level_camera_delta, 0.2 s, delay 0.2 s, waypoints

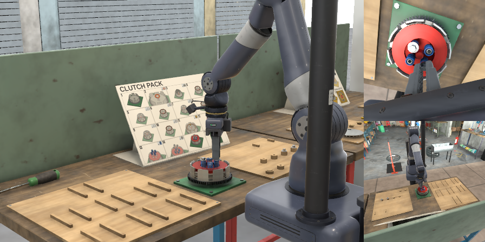R 96 468 1517, 0 100 0, 21 0 98, 9. Base. Camera 1422, 0 23 97, 100 2 0

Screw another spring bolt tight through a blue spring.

R501500499500534500507 B500500500
